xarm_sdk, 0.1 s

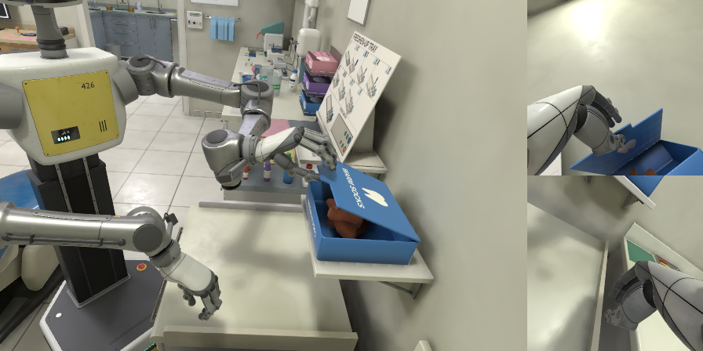R 693 -22 916, 1 0 -100, 92 40 1, 22, tips 15 32 134, 25 70 136, 7 70 135, -11 70 131. L 815 212 1236, 80 41 -44, -39 -20 -90, 22, tips 15 -31 134, 25 -69 135, 6 -70 135, -11 -70 131. Base. Camera 1085 -310 1562, -54 66 -52, 74 67 8
right.set_servo_cartesian([693.4, -22.1, 916.1, 179.5, -0.1, 113.3])
right.set_gripper_position(180)
right.move_thumb(15.4, 31.7, 134.2)
right.move_index(25.0, 69.9, 135.7)
right.move_middle(6.6, 69.8, 135.2)
right.move_ring(-11.2, 69.8, 131.0)
left.set_servo_cartesian([815.1, 212.1, 1236.0, -116.2, -0.2, -63.0])
left.set_gripper_position(180)
left.move_thumb(15.4, -31.4, 133.8)
left.move_index(24.6, -69.5, 135.3)
left.move_middle(6.0, -69.7, 134.9)
left.move_ring(-11.2, -70.4, 131.3)
base.move(0.0, 0.0, 0.0)

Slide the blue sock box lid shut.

right.set_servo_cartesian([693.2, -22.2, 916.0, 179.6, 0.0, 113.3])
right.move_thumb(15.2, 30.8, 134.5)
right.move_index(24.8, 70.7, 135.6)
left.set_servo_cartesian([807.3, 204.3, 1204.1, -115.1, -0.2, -66.0])
left.set_gripper_position(178)
left.move_thumb(15.4, -31.5, 133.8)
left.move_index(24.6, -69.4, 135.3)
left.move_middle(6.0, -69.8, 134.9)
